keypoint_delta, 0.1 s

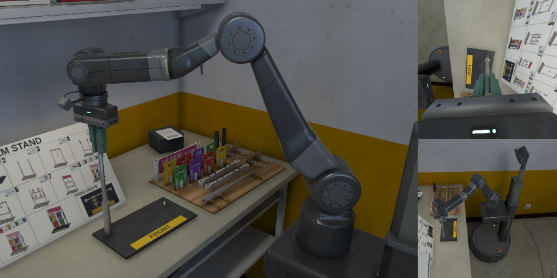R -284 423 948, 0 100 0, -88 0 47, 11. Base. Camera 708, 0 38 92, 100 -1 0

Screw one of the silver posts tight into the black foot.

R500500500483500498516500501 B500500500
